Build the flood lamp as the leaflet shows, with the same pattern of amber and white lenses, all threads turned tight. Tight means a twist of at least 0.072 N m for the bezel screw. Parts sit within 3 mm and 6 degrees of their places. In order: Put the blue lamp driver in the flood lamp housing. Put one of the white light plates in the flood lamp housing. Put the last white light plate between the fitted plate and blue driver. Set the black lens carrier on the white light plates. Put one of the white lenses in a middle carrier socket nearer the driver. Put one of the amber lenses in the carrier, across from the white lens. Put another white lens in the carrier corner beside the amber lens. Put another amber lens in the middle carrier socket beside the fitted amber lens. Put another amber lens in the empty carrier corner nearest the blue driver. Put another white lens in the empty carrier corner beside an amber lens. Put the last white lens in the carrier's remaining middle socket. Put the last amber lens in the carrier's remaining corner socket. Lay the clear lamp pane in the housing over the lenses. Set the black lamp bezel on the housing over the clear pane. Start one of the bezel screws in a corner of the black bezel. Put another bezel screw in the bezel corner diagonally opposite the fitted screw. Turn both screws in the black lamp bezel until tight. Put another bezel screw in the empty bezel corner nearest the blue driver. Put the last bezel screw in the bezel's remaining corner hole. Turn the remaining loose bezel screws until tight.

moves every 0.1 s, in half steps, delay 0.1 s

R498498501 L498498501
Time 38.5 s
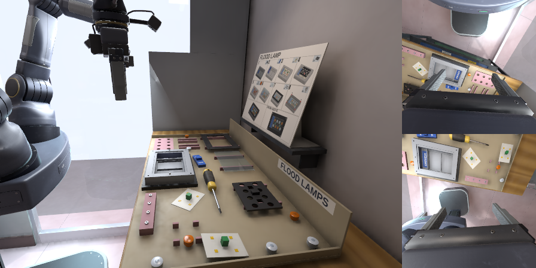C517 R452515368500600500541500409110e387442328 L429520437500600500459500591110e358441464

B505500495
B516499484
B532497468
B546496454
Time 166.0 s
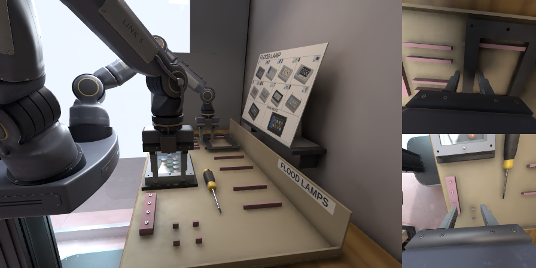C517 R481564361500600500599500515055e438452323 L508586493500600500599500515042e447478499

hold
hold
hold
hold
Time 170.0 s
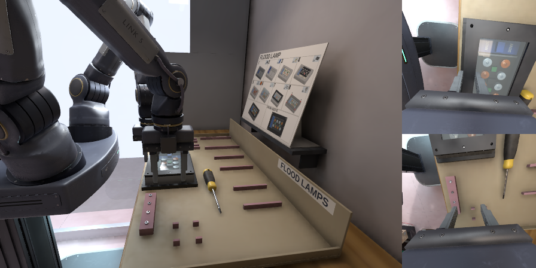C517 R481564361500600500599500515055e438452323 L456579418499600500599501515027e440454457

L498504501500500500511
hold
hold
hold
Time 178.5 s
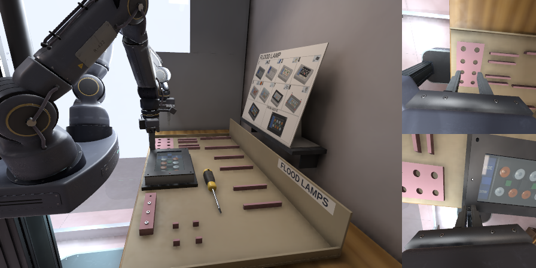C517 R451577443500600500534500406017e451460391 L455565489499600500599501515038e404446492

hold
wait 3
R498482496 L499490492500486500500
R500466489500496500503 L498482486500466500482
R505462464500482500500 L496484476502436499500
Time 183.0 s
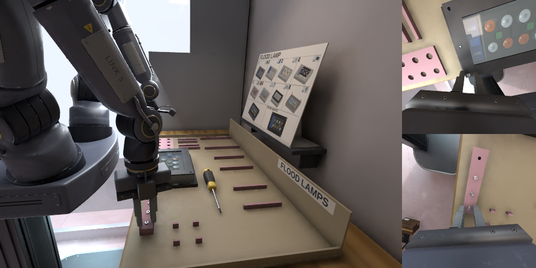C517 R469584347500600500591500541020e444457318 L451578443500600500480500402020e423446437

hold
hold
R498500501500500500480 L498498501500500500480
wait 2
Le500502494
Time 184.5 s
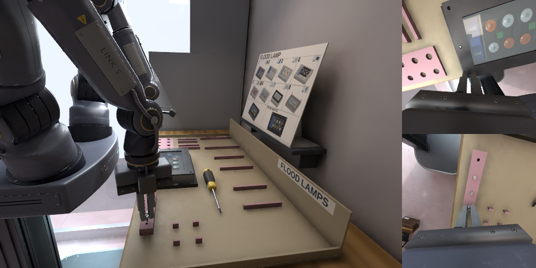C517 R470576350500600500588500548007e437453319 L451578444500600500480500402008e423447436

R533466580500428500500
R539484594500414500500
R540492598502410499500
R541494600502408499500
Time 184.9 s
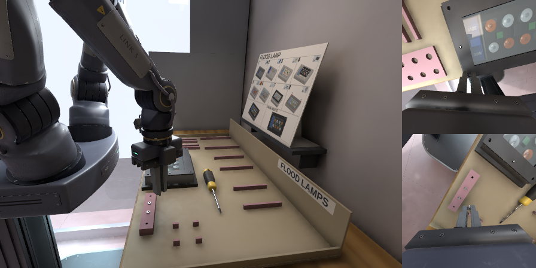C517 R477571365500600499555501584007e447457322 L451578444499600500480500402008e423447436

R540494598500408500500e577548525
R543496599500408500500
R541498594502414499500
R534500583502424499500
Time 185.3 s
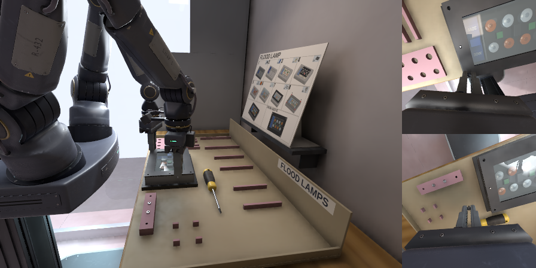C517 R486571385499600500493500600007e463467328 L451578444499600500480500402008e423447436

R529502570501434497500
R519510546499456498500
R509516527499476498500
R502512510500490500500
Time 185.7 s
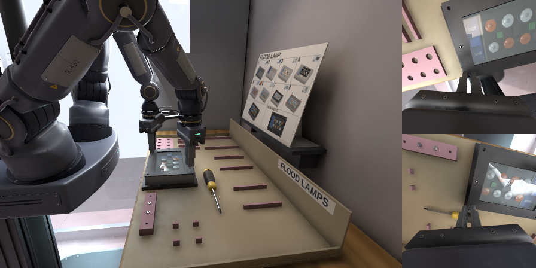C517 R492573398500600499453501589007e470474334 L451578444500600500480500402008e423447436

hold
hold
R498500501
hold
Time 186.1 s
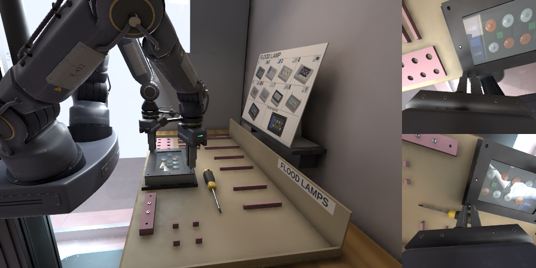C517 R492573398500600500452500588007e471475335 L451578444500600500480500402008e423447436

R498504501
R497506499
R497506499
R498506501
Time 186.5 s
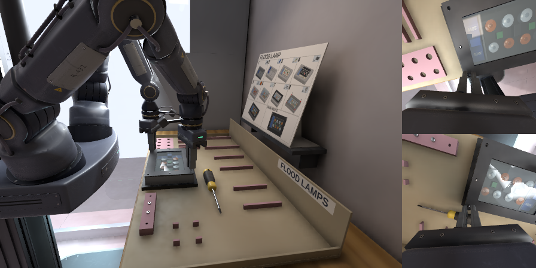C517 R492574398500600500452500588007e471475335 L451578444500600500480500402008e423447436

R498506501
R498508501
R497508499
R498506501
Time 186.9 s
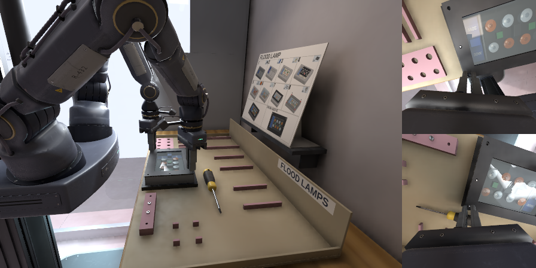C517 R492576398500600500452500588007e472476335 L451578444500600500480500402008e423447436

R498504501
R498504501
hold
R498498501
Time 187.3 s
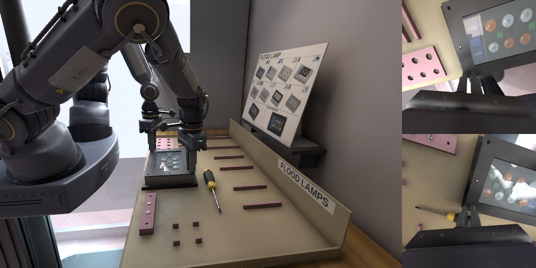C517 R492577398500600499452500588007e472476335 L451578444500600500480500402008e423447436

hold
hold
hold
hold
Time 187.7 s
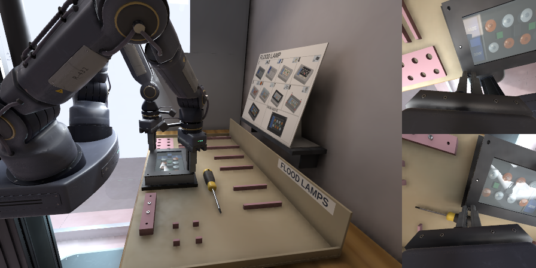C517 R492577398500600499452500588007e472476335 L451578444500600500480500402008e423447436

hold
R498498501502524499500 L498500501500524500500
R498500501502552499500 L498500501500554500500
R498500501500586500500 L498500501500586500500
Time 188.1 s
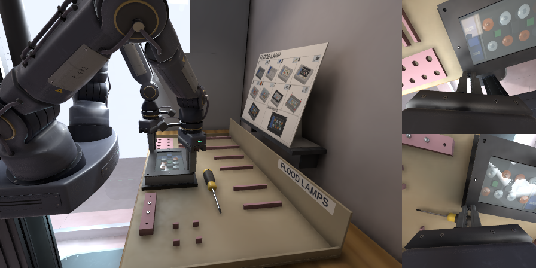C517 R492577398500600500468500595007e472475336 L451578444500600501463500407008e423446438

R498500501500610500500 L498500501500610500500
R497500499500622500500 L498500501498620501500
R496500500500624500500 L497500499498622501500
R496500500500626500500 L497500499498626501500
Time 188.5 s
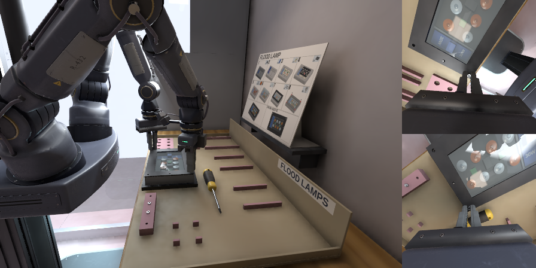C517 R492577398500600500548500588007e469470341 L451578444500600501407500464008e425445446

R496500502500626500500e489480526 L497500499498626501500
R496500502501626502500 L497500499498626501500
R496500502501626502500 L497500499498626501500e510504552
R496500502500624500500 L496500500501624502500
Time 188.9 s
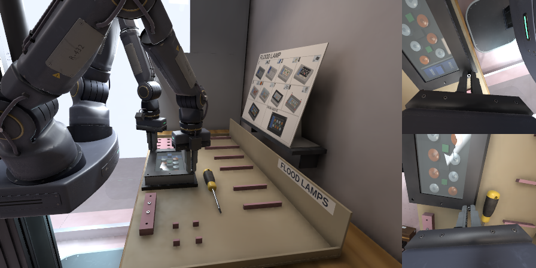C517 R492577398500600500598500518007e466465347 L451578444500600500414500551008e427446455

R496500502500626500500 L496500500501624502500
R496500502500624500500 L496500500499622503500
R496500502500624500500 L496500500499622503500
R497500503500626500500 L496500500499626503500
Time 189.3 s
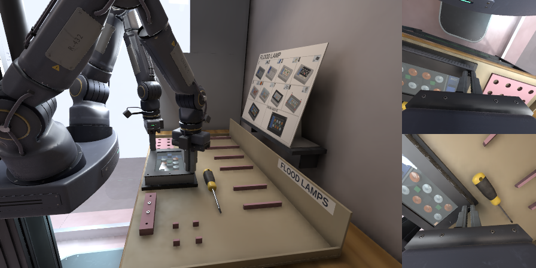C517 R492577398500600500576500435007e462460354 L451578444500600500485500599008e428447464

R497500503502626499500 L496500500500626500500
R497500503502626499500 L496500502500626500500
R497500503502626499500 L496500502501626502500
R499500503501626502500 L496500502501626502500
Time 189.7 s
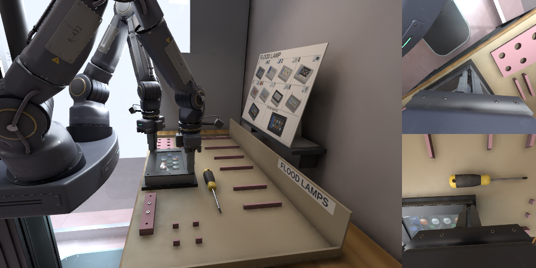C517 R492577398501600500496500400007e458457363 L451578443500600500568500573008e430449472

R499500503501626502500 L496500502501624502500
R499500503500626500500e484494539 L496500502500624500500
R499500503499626498500 L496500502500626500500
R499500503500626500500 L496500502501626502500
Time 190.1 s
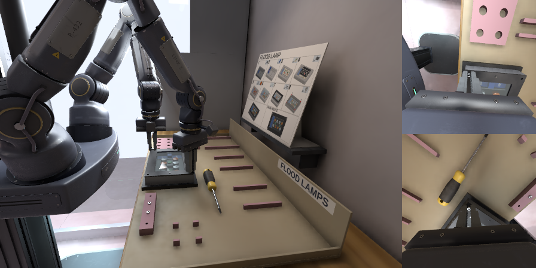C517 R492577398500600500420500440007e454455371 L451578443500600500600500493008e432453479

R498500501502626499500 L496500502501626502500e510522541
R498500501502626499500 L496500502501626502500
R498500501500620500510 L498500501500620500510
R498500501500600500500 L498500501500600500500
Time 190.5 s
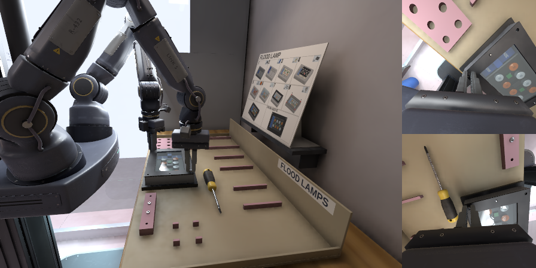C517 R492577398500600500403500524007e450455380 L451578443500600500558500419008e434457487

R498500501500570500500 L498500501500570500500
R498500501500516500500 L498500501500514500500
R498500501500464500500 L498498501500464500500
R497500499500416500500 L497498499500418500500
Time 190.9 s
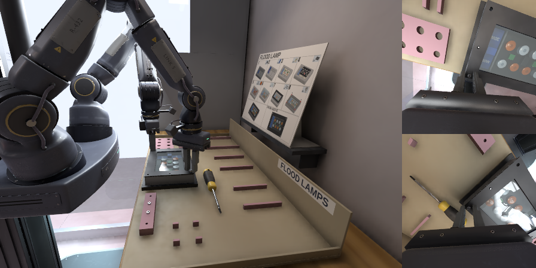C517 R492577399500600500409500541017e449455383 L451578444500600500543500410018e434457488

R497500497500390500500 L499498498500390500500
R498500496500376500500e528502447 L499500498500374500500
R499500498500374500500 L499500498500372500500
R500500500500374500500 L497498499500374500500
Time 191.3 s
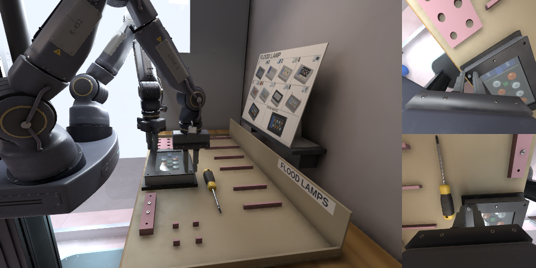C517 R492578398500600500413500451017e453455374 L451578444500600500598500482018e432454482

R497500499500374500500 L497498499502374499500
R497500499500374500500 L497498499502374499500
R497498499500376500500 L499500498500376500500
R497498499500374500500 L498500501500374500500
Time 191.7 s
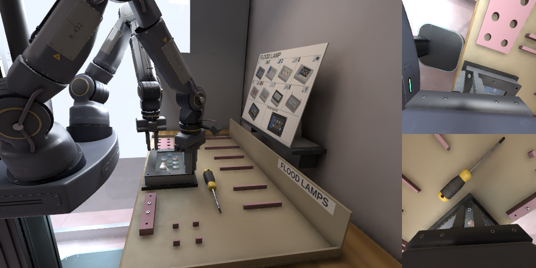C517 R492578398500600500474500404017e458457365 L451578444500600500582500557018e431450474

R497498499500376500500 L498498501500376500500
R497500499500374500500 L497498499500374500500
R498500501500374500500 L497498499500374500500
R498500501500376500500e525522460 L497500499502376499500
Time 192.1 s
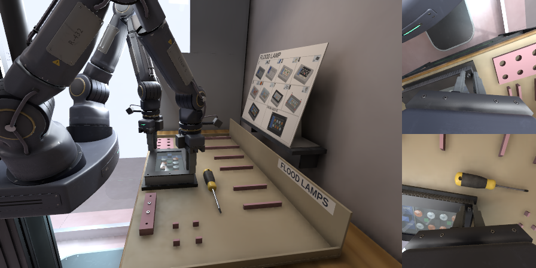C517 R492578398500600500558500419017e462460357 L451578444500600500508500600018e429448467

R500498500500374500500 L499500498502374499500
R499498498500374500500 L497500499500374500500
R497500499499376498500 L498498501500376500500
R498500501499374498500 L498498501500374500500e493496466
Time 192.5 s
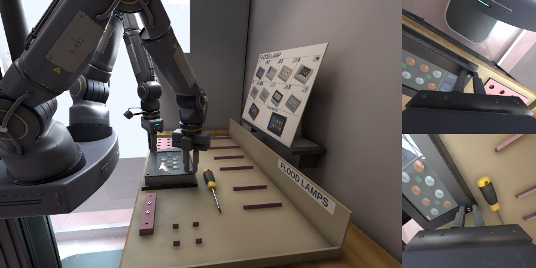C517 R492578398500600500600500494017e466464349 L451578444499600500427499569018e427446457

R497498499500374500500 L500498500502374499500
R498498501500374500500 L498500501502374499500
R497500499500374500500 L497500499501376497500
R497500499500372500500 L497500499499374498500
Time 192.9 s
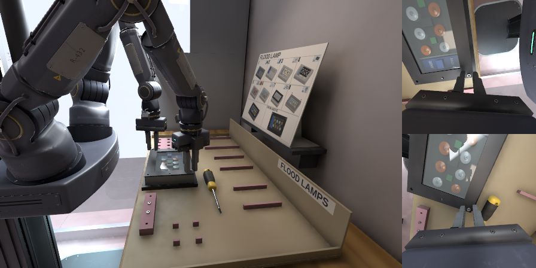C517 R492578398500600500567500574017e469469343 L451578444500600501401500486018e426446449

R498498501500374500500 L497498499500376500500
R498498501499376498500e516530472 L498498501500376500500e495502461
R498498501499380498483 L498498501500380500482
R497500499500400500500 L498500501500400500500
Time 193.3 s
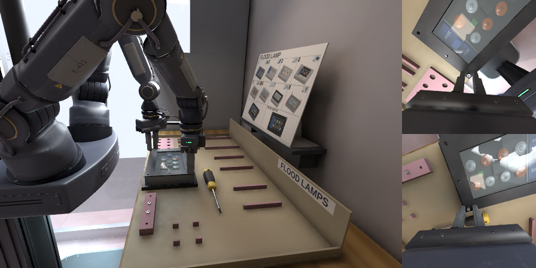C517 R492578398500600500484500599017e472475337 L451578444499600500449500414018e424446440

R500500500500428500500 L498500501502430499500
R498500501500460500500 L498500501502462499500
hold
hold
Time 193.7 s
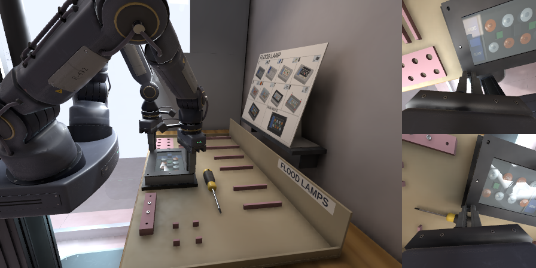C517 R492578398500600500452500588008e473477335 L451578444500600501480501402008e423447436

hold
hold
hold
R498498501500524500500 L498498501500524500500
R498498501500552500500 L498498501500552500500
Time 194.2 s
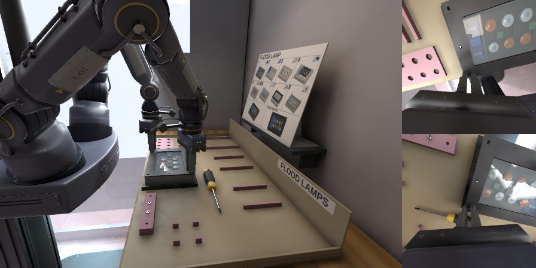C517 R492578398500600500457500590008e472476336 L451578444500600501475501403008e423446436

R498498501500588500500 L498500501498586501500
R498500501500610500500 L498500501498610501500
R498500501500622500500 L498500501498622501500
R498498501500626500500e488478524 L497500499500626500500
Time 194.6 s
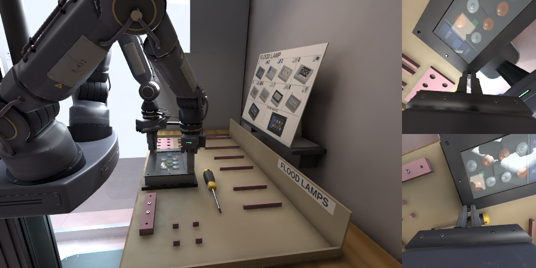C517 R492578398500600500538500593008e470471340 L451578444500600501412500453008e425446444

R498498501500626500500 L497500499498626501500
R498500501500628500500 L497500499498626501500
R498500501500626500500 L497500499498624501500
R498500501500628500500 L497500499500628500500
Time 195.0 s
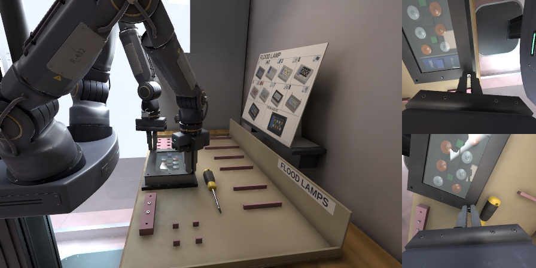C517 R492578398500600500592500539008e467466345 L451578444500600501404500529008e426446452

R498500501500626500500 L496500500498628501500
R498500501500626500500 L496500500499626503500
R498500501500624500500e487484531 L496500500501624502500
R498500501500626500500 L496500500500624500500
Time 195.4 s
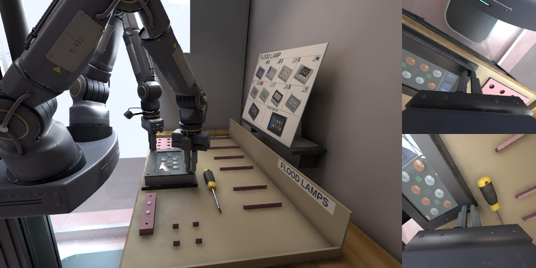C517 R492578398500600500588500453008e464462352 L451578444500600500464500593008e428447461

R498500501500628500500 L496500500501626502500
R498498501500626500500 L496500500501624502500
R498500501500622500500 L496500502499622503500
R496500502500626500500 L496500502499626503500
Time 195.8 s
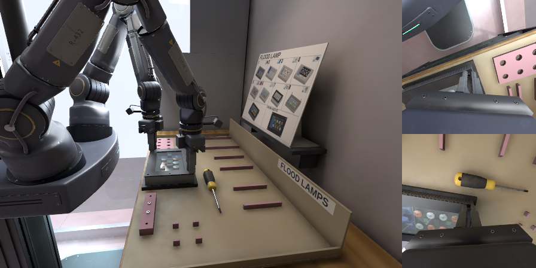C517 R492578398500600500517500402008e460458360 L451578443500600500550500586008e430449470

R496500502500624500500 L496500502501624502500
R496498502500626500500 L496500502500626500500
R496500502500626500500e481492538 L496500502500624500500
R496500502500624500500 L496500502500624500500
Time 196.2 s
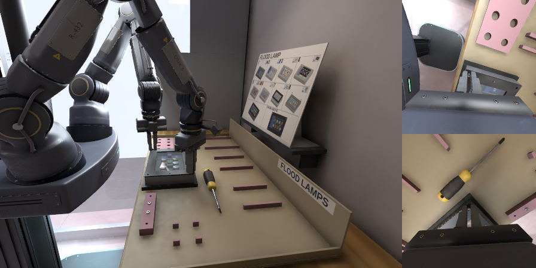C517 R492578398500600500435500424008e456456369 L451578443500600500599500516008e432452478

R496500502500626500500 L496500502500626500500
R496500502500624500500 L496500502501624502500
R496500502500624500500 L496500502501624502500
R498500501500622500510 L498500501500622500510
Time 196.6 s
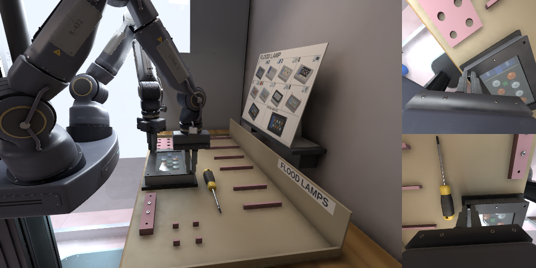C517 R492578398500600500400500504008e451455378 L451578443500600500574500433008e433455484

R498498501500600500500 L498500501500600500509
R499498503500570500500 L498498501500570500500
R499498503500514500500 L498498501500514500500
R498500501499464498500e511498480 L498500501500464500500e501498497
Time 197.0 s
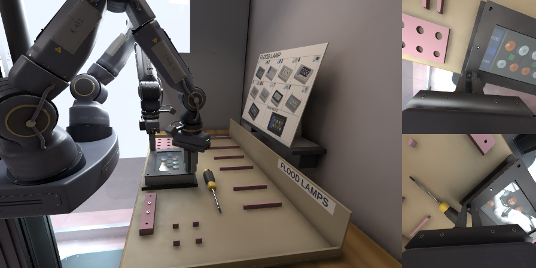C517 R492578399500600500413500550018e449455384 L451578444500600500534500406017e434457488

R497500497500418500500 L497500499500418500500
R497500497500388500500 L499500498500388500500
R499498498500376500500 L499498498502376499500
R497498499500376500500 L499498498502376499500
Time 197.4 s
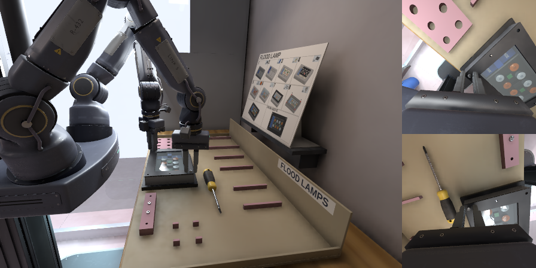C517 R492578398500600500402500482018e453455376 L451578444500600500587500451017e433455483

R500498500500376500500 L497498499500376500500
R497500499500374500500 L497498499500374500500
R499498498500372500500 L497500499500372500500
R497498499500374500500 L499500498502372499500
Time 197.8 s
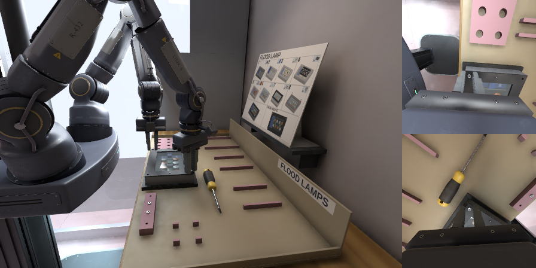C517 R492578398500600500453500412018e457456367 L451578444500600500593500537017e431451476

R500498500500376500500 L497498499502376499500
R497500499500374500500 L498498501500374500500
R497498499500374500500 L498498501500374500500
R497500499500374500500 L500500500500374500500
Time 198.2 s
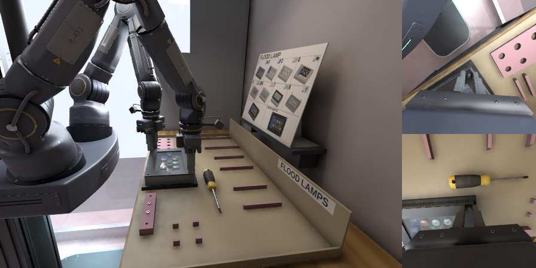C517 R492578398500600500549500413018e461459358 L451578444499600500519500598017e429448468

R500500500498376501500 L497500499502376499500
R498500501500374500500e525524460 L497500499502374499500
R498498501500376500500 L497498499502376499500e494494464
R497498499500374500500 L499498498499374498500
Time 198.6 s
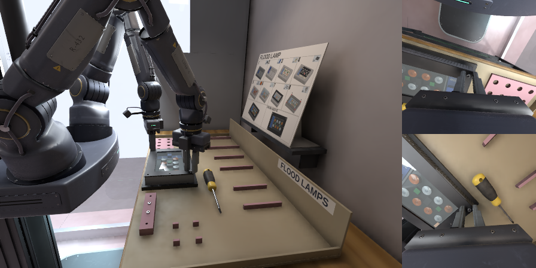C517 R492578398500600500596500473018e465463350 L451578444499600501444499583017e428446459

R498498501500376500500 L498498501499376498500
R497498499500376500500 L498498501500376500500
R497500499500376500500 L497500499500378500500
R498500501500376500500 L497500499502376499500
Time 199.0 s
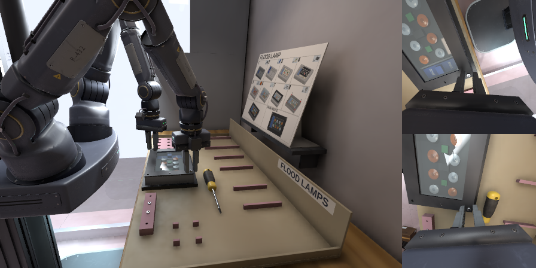C517 R492578398500600500582500558018e468468344 L451578444500600500400500508017e426446451

R498498501500376500500 L498500501502376499500
R497498499499374498500 L498498501500376500500
R497500499500372500500 L498498501500374500500
R498500501500376500482e515532472 L497498499500378500483
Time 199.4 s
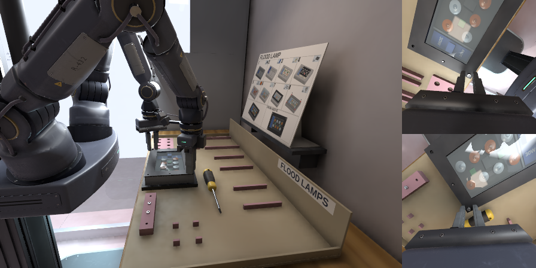C517 R492578398500600500505500600018e471473338 L451578444499600500432500427017e424446442

R498498501500402500500 L499500498501402497500
R498498501500428500500 L498500501502430499500
R498498501500460500500 L496500502500460500500
hold
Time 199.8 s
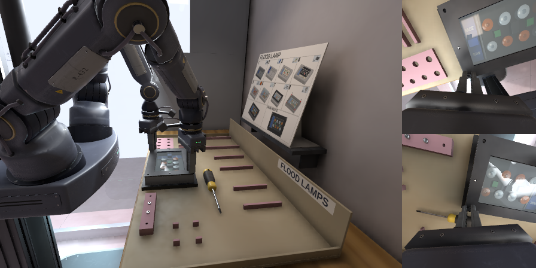C517 R492578398500600500452500588007e473477335 L451578444500600500480500402008e423447435

hold
hold
hold
R498500501500524500500 L496498502500526500500
R498500501500552500500 L496498502500554500500
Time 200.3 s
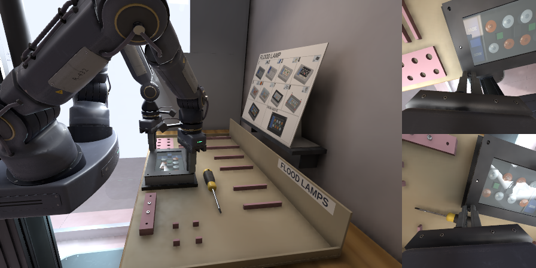C517 R492578398500600500454500589007e472476335 L451578444500600500479500402008e423447436

R498500501500586500500 L496500502500588500500
R498500501500610500500 L496500502500612500500
R498500501499624498500e490478523 L496500502499628503500
R498500501499626498500 L496500502499630503500
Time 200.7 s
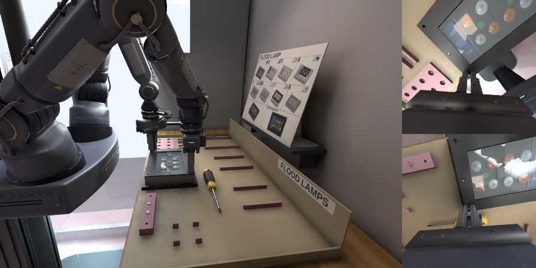C517 R492578398500600500527500596007e470472339 L451578444500600500418500443008e424446443

R498500501500628500500 L496500502501630502500
R498500501500626500500 L496500502500626500500
R498500501500628500500 L496500502498628501500
R498500501500624500500 L496500502498626501500
